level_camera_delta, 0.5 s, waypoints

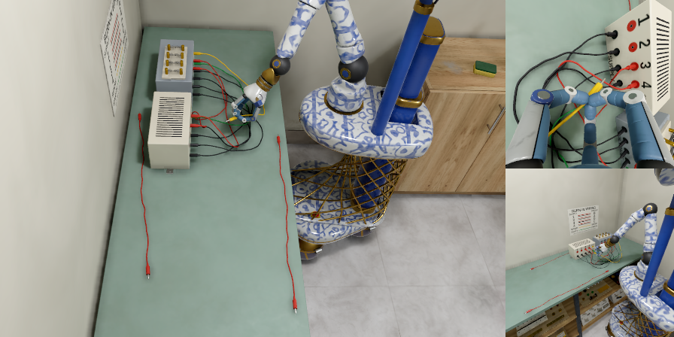R 35 1284 1342, -57 76 -31, -74 -32 59, 2, tips 0 -10 132, 5 3 130, -9 6 133. Base. Camera 1397, 6 76 65, 100 -7 0

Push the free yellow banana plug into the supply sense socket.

R453500543499542505498t500504497i496497498m506496495 B500500500
